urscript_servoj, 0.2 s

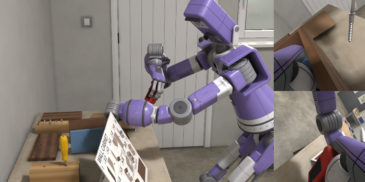R joints 86 18 -41 118 75 -95 -30, 425 39 258, 30 6 -95, -23 97 -1, 35, tips 2 22 122, 21 68 125, 4 74 126, -15 65 121. L joints 87 14 -44 48 78 -78 -71, 614 67 47, 0 -1 -100, -5 100 -1, 32, tips 15 -23 125, 21 -70 126, 4 -71 125, -13 -71 121. Torso joints 395. Base. Camera 672 1686 791, -10 -95 -29, -99 10 -1
servoj([1.5082, 0.3189, -0.7132, 2.0680, 1.3045, -1.6596, -0.5175]) # right
rq_move(163) # right
set_thumb([0.002, 0.022, 0.122]) # right
set_index([0.021, 0.068, 0.125]) # right
set_middle([0.004, 0.074, 0.126]) # right
set_ring([-0.015, 0.065, 0.121]) # right
servoj([1.5199, 0.2515, -0.7719, 0.8344, 1.3654, -1.3671, -1.2338]) # left
rq_move(169) # left
set_thumb([0.015, -0.023, 0.125]) # left
set_index([0.021, -0.070, 0.126]) # left
set_middle([0.004, -0.071, 0.125]) # left
set_ring([-0.013, -0.071, 0.121]) # left
set_torso([0.395])
set_base([0.000, 0.000, 0.0000])

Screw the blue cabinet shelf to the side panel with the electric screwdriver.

servoj([1.5104, 0.3183, -0.7124, 2.0687, 1.3055, -1.6608, -0.5157]) # right
rq_move(202) # right
set_thumb([0.013, 0.070, 0.100]) # right
set_index([0.020, 0.040, 0.113]) # right
set_middle([0.004, 0.055, 0.119]) # right
set_ring([-0.014, 0.062, 0.120]) # right
servoj([1.5170, 0.2534, -0.7720, 0.8374, 1.3649, -1.3665, -1.2341]) # left
rq_move(198) # left
set_thumb([0.015, -0.029, 0.125]) # left
set_index([0.021, -0.063, 0.126]) # left
set_middle([0.004, -0.066, 0.125]) # left
set_ring([-0.013, -0.066, 0.121]) # left
